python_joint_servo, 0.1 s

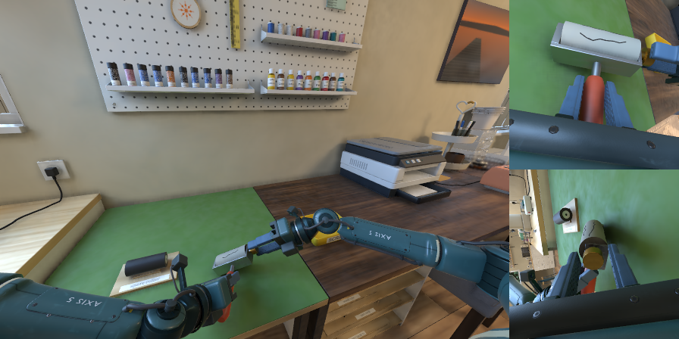R joints 54 66 -64 111 -67 37 -156, 471 -146 845, 32 81 -49, 15 -56 -82, 38. L joints 92 22 -119 122 8 -53 -46, 432 -60 805, 62 -58 -52, -33 -80 50, 27. Torso joints 266. Base. Camera 118 -28 1233, 89 -28 -36, -30 -95 0
right.servo_j([0.941, 1.144, -1.118, 1.945, -1.169, 0.649, -2.728])
right.gripper.move(0.038)
left.servo_j([1.608, 0.388, -2.069, 2.138, 0.145, -0.917, -0.808])
left.gripper.move(0.027)
torso.move(0.266)
base.move(0.000, 0.000, 0.000)

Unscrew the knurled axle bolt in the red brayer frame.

right.servo_j([0.961, 1.147, -1.141, 1.945, -1.163, 0.644, -2.517])
left.servo_j([1.608, 0.389, -2.067, 2.139, 0.147, -0.918, -0.805])
left.gripper.move(0.000)
